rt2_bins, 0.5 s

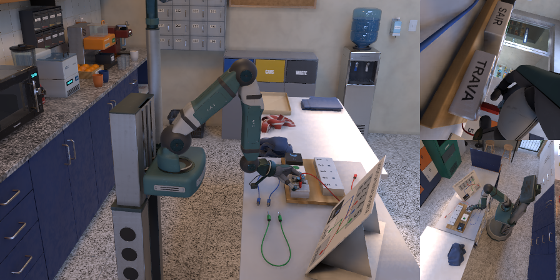R 540 118 65, 81 -33 -47, 43 90 11, 18, tips 16 24 106, 17 70 108, 7 44 72. Base. Camera 379 -1381 855, -13 92 -38, 99 14 1

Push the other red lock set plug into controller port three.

0 115 135 146 128 128 133 237 129 135 126 129 121 125 128 128 126 128 128 128
